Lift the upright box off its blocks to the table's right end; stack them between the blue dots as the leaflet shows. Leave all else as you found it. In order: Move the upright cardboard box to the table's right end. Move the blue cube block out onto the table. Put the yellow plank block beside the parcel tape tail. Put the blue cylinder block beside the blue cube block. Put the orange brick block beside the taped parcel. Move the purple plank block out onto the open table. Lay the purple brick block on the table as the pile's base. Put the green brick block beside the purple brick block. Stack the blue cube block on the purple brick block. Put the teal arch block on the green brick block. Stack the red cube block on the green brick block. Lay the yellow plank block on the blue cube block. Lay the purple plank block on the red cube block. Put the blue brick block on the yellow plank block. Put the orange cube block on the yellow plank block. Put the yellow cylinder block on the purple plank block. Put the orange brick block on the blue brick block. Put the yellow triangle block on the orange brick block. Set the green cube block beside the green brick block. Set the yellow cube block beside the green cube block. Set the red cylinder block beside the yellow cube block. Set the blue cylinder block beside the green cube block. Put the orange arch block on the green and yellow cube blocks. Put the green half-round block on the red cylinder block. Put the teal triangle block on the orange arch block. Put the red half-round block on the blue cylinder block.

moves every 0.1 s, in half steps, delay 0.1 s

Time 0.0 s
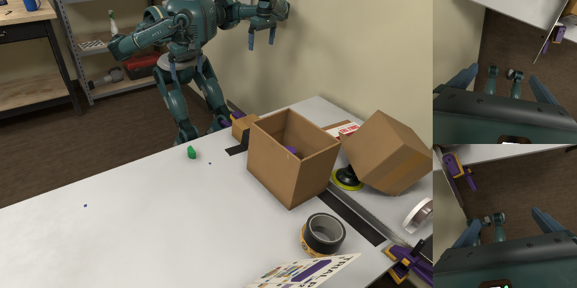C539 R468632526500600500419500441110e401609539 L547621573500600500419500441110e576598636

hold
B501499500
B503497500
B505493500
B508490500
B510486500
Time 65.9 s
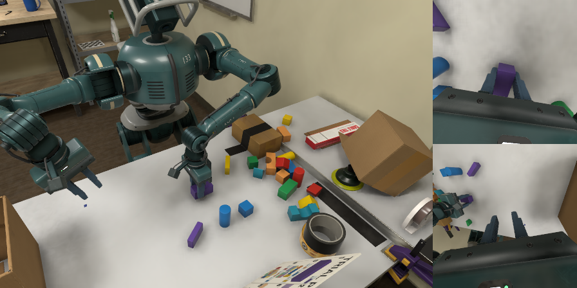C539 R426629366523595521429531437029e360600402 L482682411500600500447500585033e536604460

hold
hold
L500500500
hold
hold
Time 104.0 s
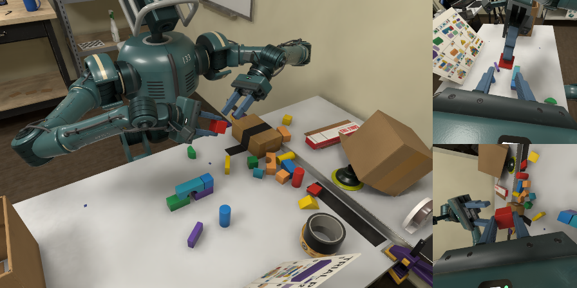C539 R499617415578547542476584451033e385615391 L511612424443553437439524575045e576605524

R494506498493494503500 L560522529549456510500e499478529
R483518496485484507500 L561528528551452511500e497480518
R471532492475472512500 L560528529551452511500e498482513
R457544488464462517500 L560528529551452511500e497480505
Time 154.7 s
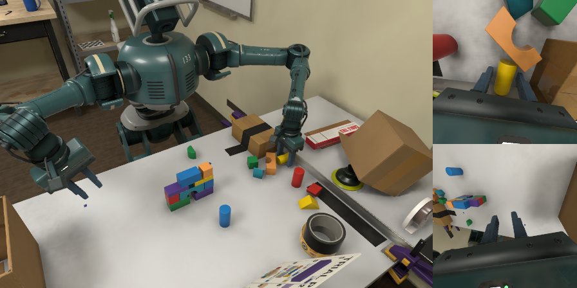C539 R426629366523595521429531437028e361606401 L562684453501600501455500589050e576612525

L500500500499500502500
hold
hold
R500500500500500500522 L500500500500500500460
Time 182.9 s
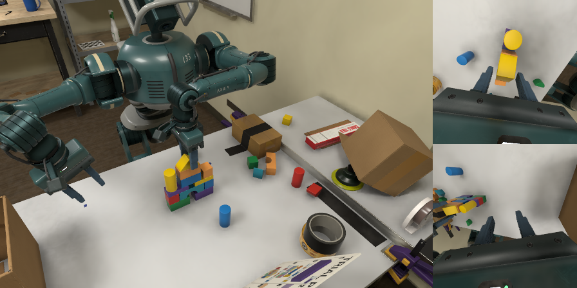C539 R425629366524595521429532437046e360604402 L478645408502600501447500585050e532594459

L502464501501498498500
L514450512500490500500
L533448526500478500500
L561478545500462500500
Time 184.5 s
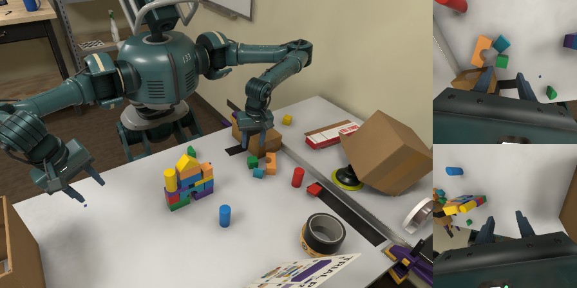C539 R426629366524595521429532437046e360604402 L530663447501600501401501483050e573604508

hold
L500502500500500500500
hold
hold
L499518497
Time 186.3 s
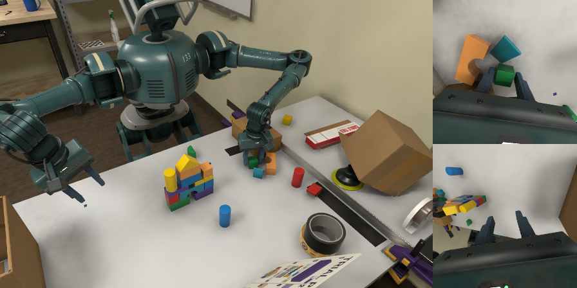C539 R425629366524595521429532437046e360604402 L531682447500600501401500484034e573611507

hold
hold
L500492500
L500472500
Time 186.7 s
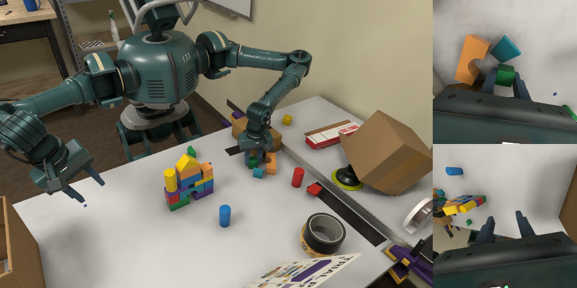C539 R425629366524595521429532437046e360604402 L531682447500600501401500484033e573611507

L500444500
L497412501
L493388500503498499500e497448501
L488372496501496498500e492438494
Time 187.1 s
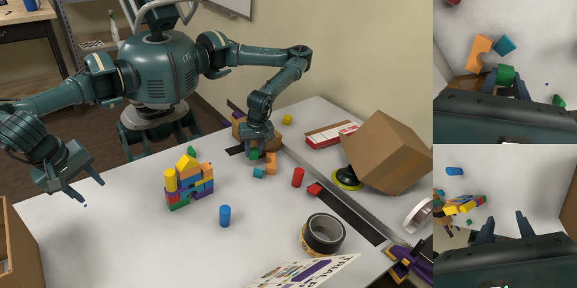C539 R426629366524595521429532437046e360604402 L531668447500600501401500483033e574607508

L480370494501494498500e487438486
L467372487500492500500e481438475
L448386481500490500500
L418416470500488500500
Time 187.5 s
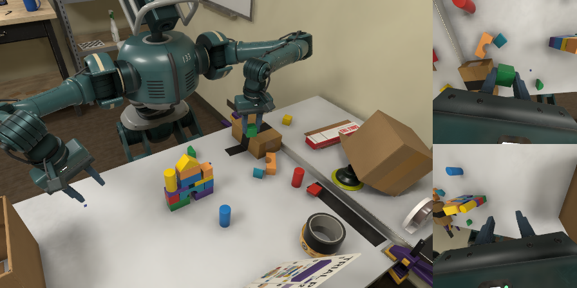C539 R426629366524595521429532437046e360604402 L525641445500600501402500478033e571594506

L394448460500486500500
L379478453500484500500
L374494450500484500500e423466403
L372500450500484500500
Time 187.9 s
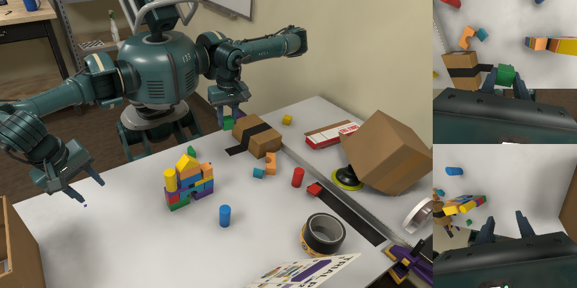C539 R426629366524595521429532437046e360604402 L499632435501600502406501467033e556583484

L373504451499484502500
L373510451497484501500
L384528454497484501500
L401562461497484501500e417516440
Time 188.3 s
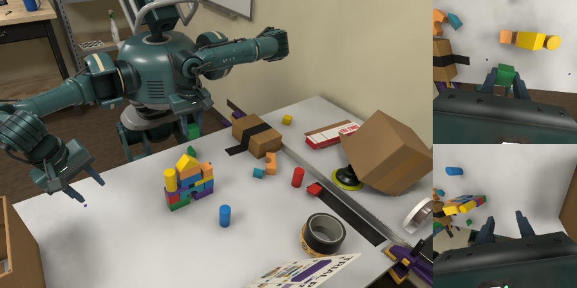C539 R426629366524595521429532437046e360604402 L476633427501600501410502457033e541580470

L425596468499486502500e438534452
L454620478499490502500e463550462
L475630487499492502500e482562470
L487626494e487560476
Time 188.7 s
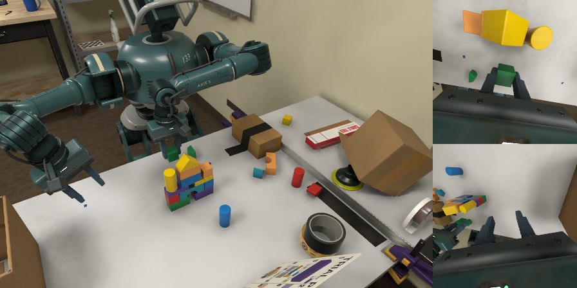C539 R426629366524595521429532437046e360604402 L462657421501600501414501449033e526590458

L492610497499498502500
L497586498
L500558500
L500528500
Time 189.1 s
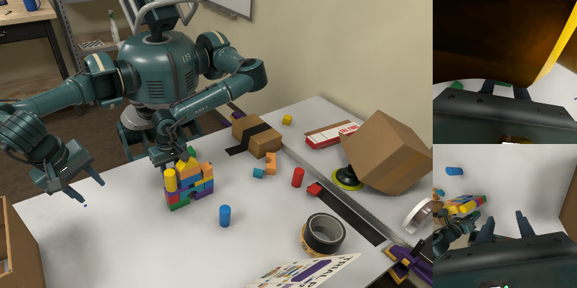C539 R426629366524595521429532437046e360604402 L460674421500600501415501448033e525598455

hold
hold
L504514498502498501500
L505528496503496502500
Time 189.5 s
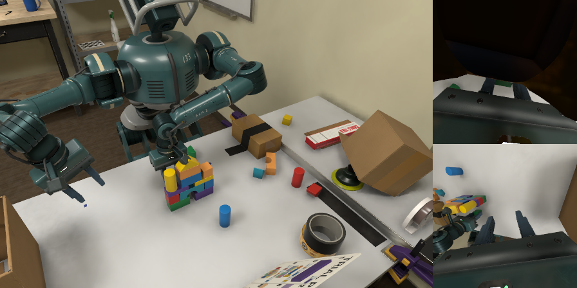C539 R425629366524595521429532437046e360604402 L461677421500600501415500448033e524601455

L503532495
L501522498
L500510500
hold
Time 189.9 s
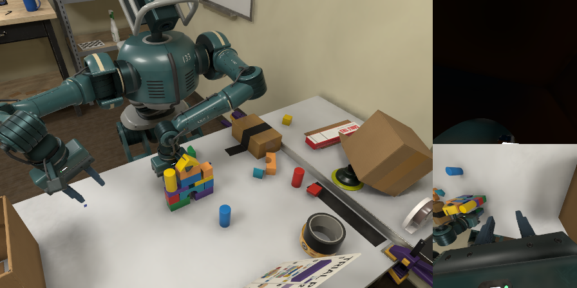C539 R425629366524595521429532437046e360604402 L461682420499600502416501446033e524604454

L500502500
hold
L500502500500500500517
hold
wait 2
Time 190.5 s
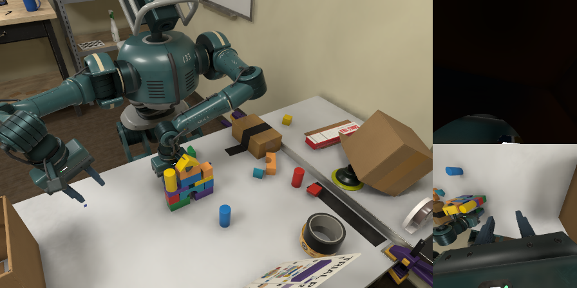C539 R425629366524595521429532437046e360604402 L461682420499600502415500447044e524604454

L500496500
L500476500
L500448500
L505416503500494500500e509448511
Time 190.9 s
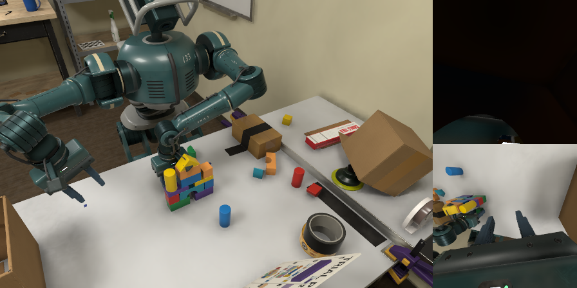C539 R426629366524595521429532437046e360604402 L461679420499600502416500447050e525601455

L510394510501486498500e516436519
L524380519501474498500e527428528
L537380531501462498500e540428540
L558398550501454498500e559434555
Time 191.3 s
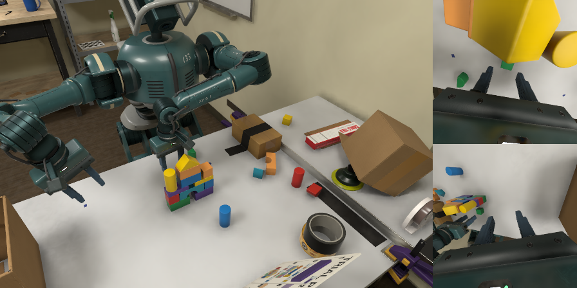C539 R425629366524595521429532437046e360604402 L463660422499600502421501438050e528591458

L575424567501452498500e576446570
L592454578501452498500
L599476585501452498500
L602494588501454498500
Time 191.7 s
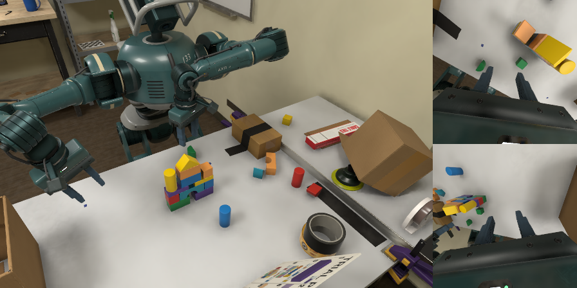C539 R425629366524595521429532437046e360604402 L478643434499600501446501416050e543579472

L604500589501456498500
L604502589501458498500e579502625
L603502591501458498500
L603502591501458498500
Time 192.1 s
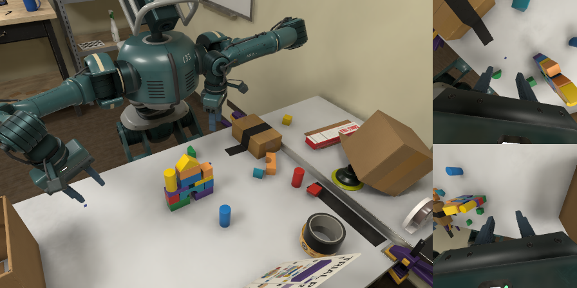C539 R426629366524595521429532437046e360604402 L500642452499600501475501403050e561579495

L604504589501456498500
L604504589501456498500
L602502588501458498500
L602502588501458498500
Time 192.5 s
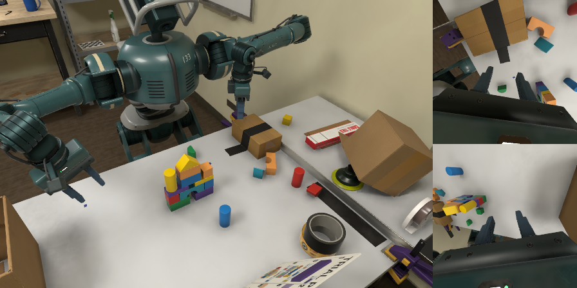C539 R426629366524595521429532437046e360604402 L521642471500600500506500400050e572587527

L604502589501458498500
L603502586501458498500
L603502586503458499500
L605506587501456498500
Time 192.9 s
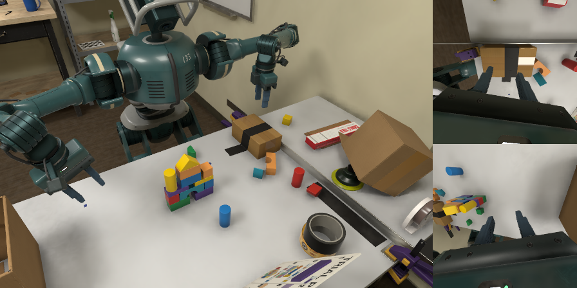C539 R426629366524595521429532437046e360604402 L545641491500600500539500408050e567608563

L605512587501454498500e445578583
L600528584501448498500e442558569
L593548577503444499500e441530568
L573576563504446498500e443496561
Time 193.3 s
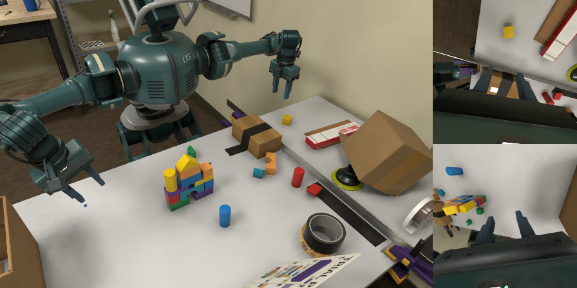C539 R426629366524595521429532437046e360604402 L564644507500600499564500423050e558619576

L553594544502452497500e454490546
L530586523501468498500e471492528
L514568512
L505538503501496498500
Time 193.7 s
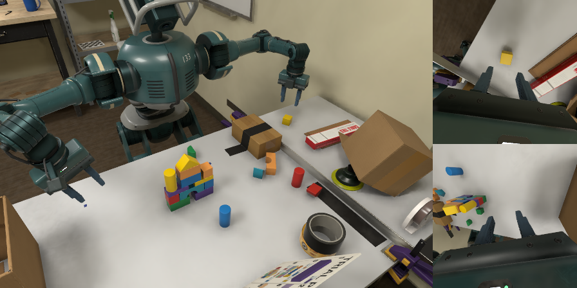C539 R426629366524595521429532437046e360604402 L576662517500600501586500449050e548618586

L500514500
L500502500
hold
hold
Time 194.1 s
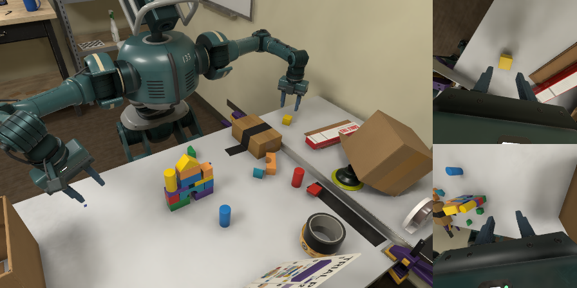C539 R425629366524595521429532437046e360604402 L576665517501600501586500450050e548618586

hold
L503526502
L505552503500498500500
L502566504
L502564501
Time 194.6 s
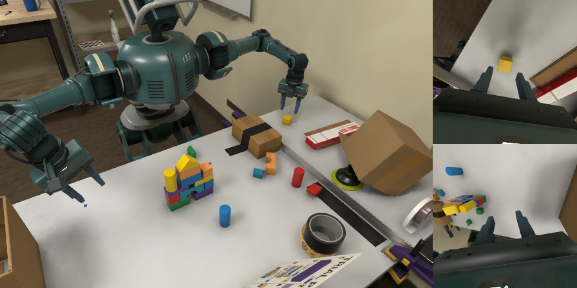C539 R426629366524595521429532437046e360604402 L577672517501600501587500450050e548617587

L500552500498500499500e499500502
L500538500e499502502
L500520500e499502502
Le501500498
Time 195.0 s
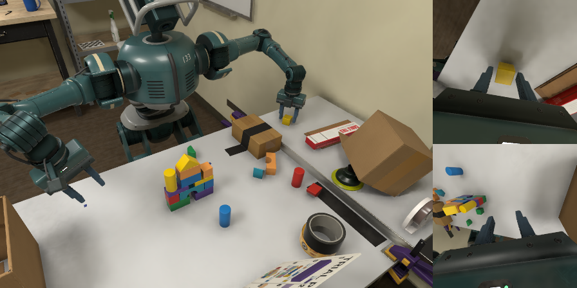C539 R425629366524595521429532437046e360604402 L577682518501600501587499450050e548617587

hold
hold
L500500500500500500460
L500500500500500500460
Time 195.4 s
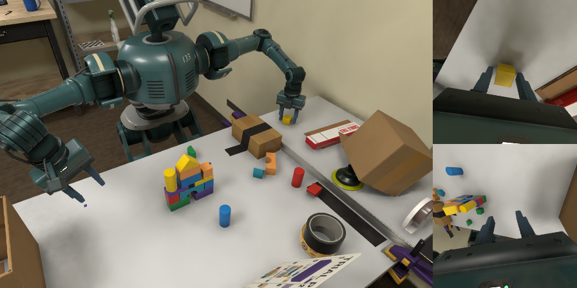C539 R426629366524595521429532437046e360604402 L577683518501600501587499450050e548617587

L500500500500500500460
L500500500500500500460
hold
hold
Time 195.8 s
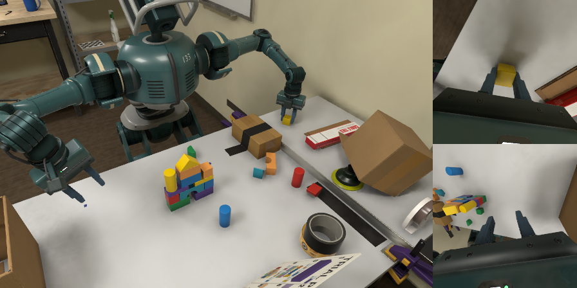C539 R426629366524595521429532437046e360604402 L577683518501600501587499450033e548617587

L500496500
L499480502
L499456502502502501500
L495424497502508501500
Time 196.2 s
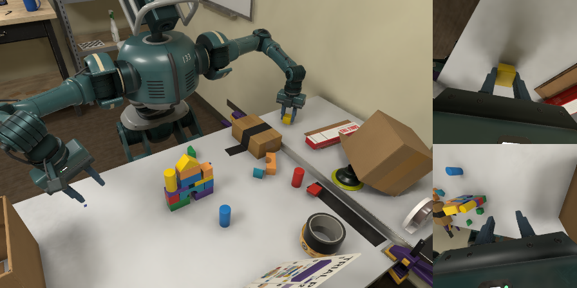C539 R426629366524595521429532437046e360604402 L577680518501600501587499450033e548617587

L488400489500516500500e505506496
L478382482500526500500e516508487
L468378476500534500500e530498474
L451390459502544501500e547486457
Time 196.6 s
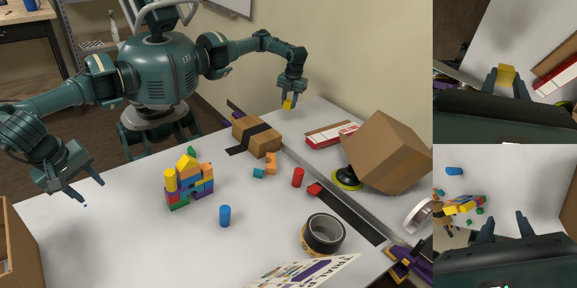C539 R425629366524595521429532437046e360605402 L572655514501600500577499436033e550618585

L432410443502548501500e558478441
L415440426502552501500
L404466417502550501500
L398486412502550501500
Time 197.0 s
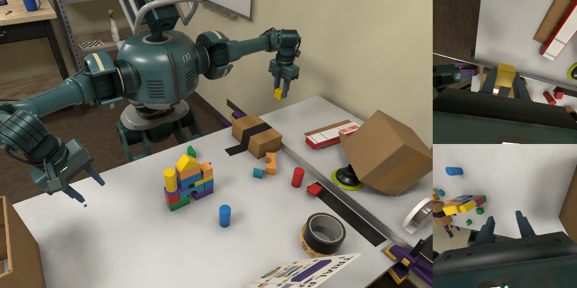C539 R426629366524595521429532437046e360604402 L559642502501600500554500416033e559614575

L398496412500548500500
L397500409499548502500
L397500409501548503500e540444355
L397500409501548503500e522444342
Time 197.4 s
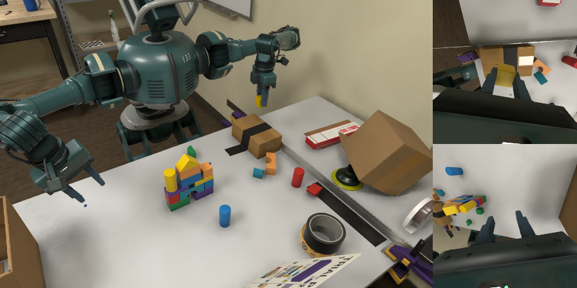C539 R426629366524595521429532437046e360604402 L535641481501600501518501402033e574600543

L397500409499546502500e503450337
L396502408499546502500e486458334
L396502408499548502500
L396500408501548503500
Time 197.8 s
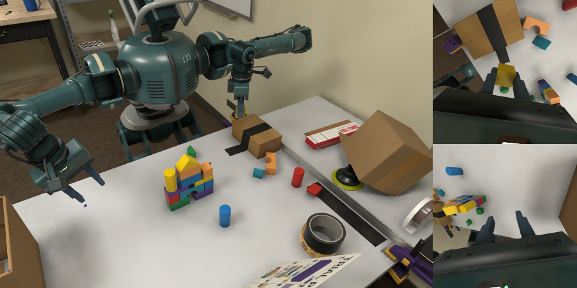C539 R426629366524595521429532437046e360604402 L513641463502600501484501401033e571591510

L396500408501548503500
L394502407499548502500
L396508408499548502500
L401524412499550502500e414504392
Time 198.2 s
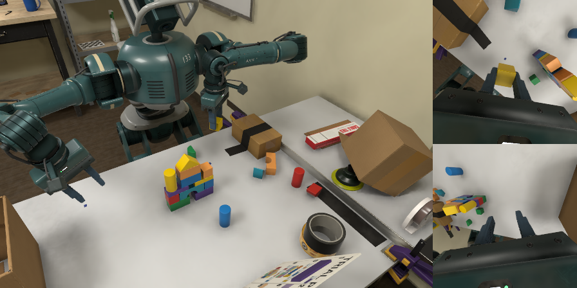C539 R426629366524595521429532437046e360604402 L494641447501600501456502410033e561589487

L405546415499554502500
L424578430499552502500
L443604449499548502500
L462616467499540502500
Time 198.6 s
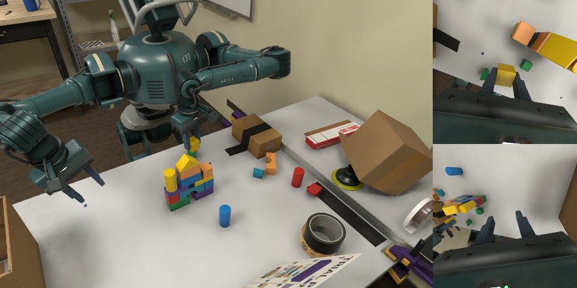C539 R425629366524595521429532437046e360604402 L476655430501600501424502435033e542597465

L476612478499530502500
L487592486499518502500e489544488
L495568494
L497536498497502501500
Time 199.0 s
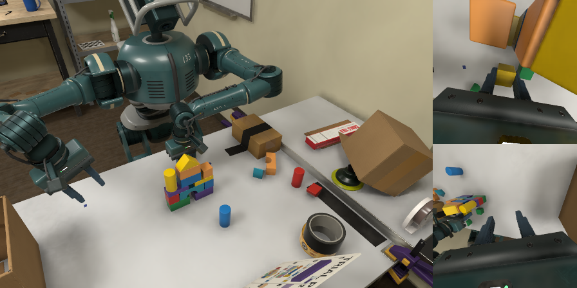C539 R426629366524595521429532437046e360604402 L472674427501600501415501447033e539607461

hold
hold
hold
L502518501502500501500
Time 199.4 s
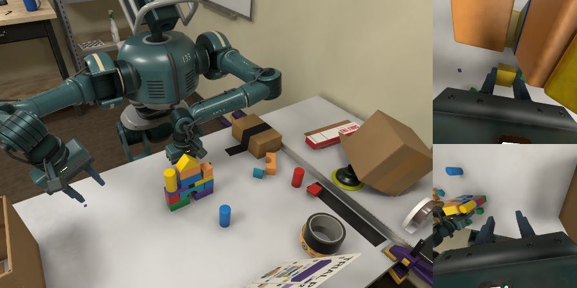C539 R426629366524595521429532437046e360604402 L472676427500600500415500447033e539608461

L502536501
L501538503503500499500
L500524500
L500512500
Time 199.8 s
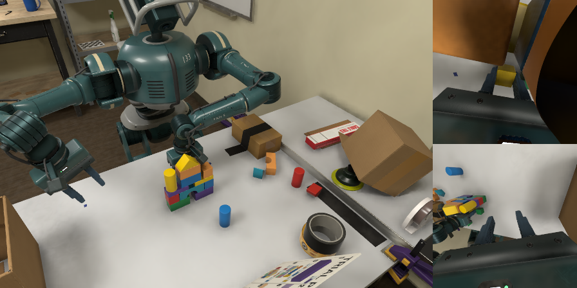C539 R426629366524595521429532437046e360604402 L472682428500600502415501447033e538611461

hold
hold
L500500500
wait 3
L500500500500500500514
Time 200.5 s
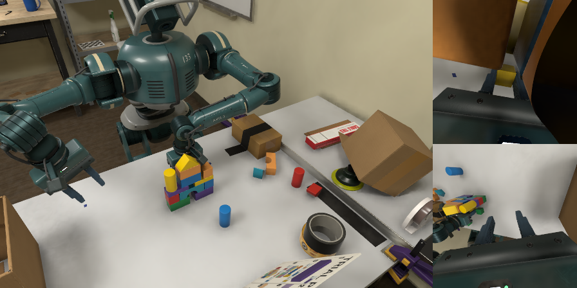C539 R425629366524595521429532437046e360604402 L472683427500600501415501447033e538612461

L500500500500500500513
hold
hold
L500492500
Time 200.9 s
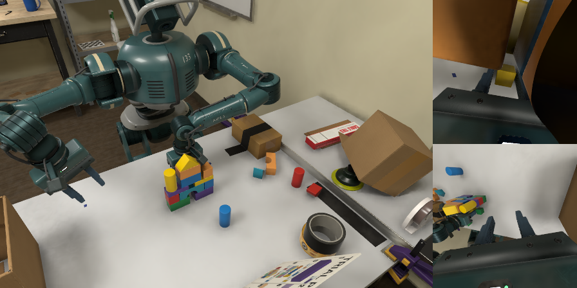C539 R425629366524595521429532437046e360604402 L472683427500600501415501448046e538612461

L500470500
L502442501
L504410501500498500500
L508388498498498499500
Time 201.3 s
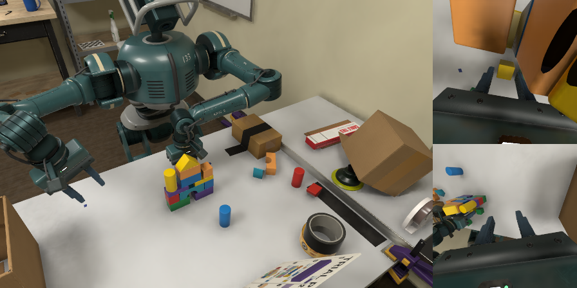C539 R425629366524595521429532437046e360604402 L472674428500600501415501447046e539609461

L516372499497496498500e509428516
L527370499498496496500e511424522
L546376500498494496500
L569394499496492495500
